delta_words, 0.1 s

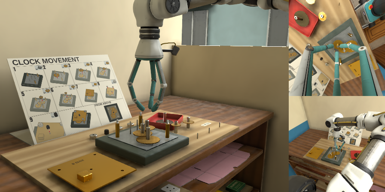R 14 195 811, 0 100 0, -28 0 -96, 24, tips 0 -19 200, 16 9 199, -16 9 199. Base. Camera 320, 0 20 98, 100 0 0

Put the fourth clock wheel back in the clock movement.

R right 31 up 11 away 29 cw 8 open 1t500500500i500500500m500500500 B500500500
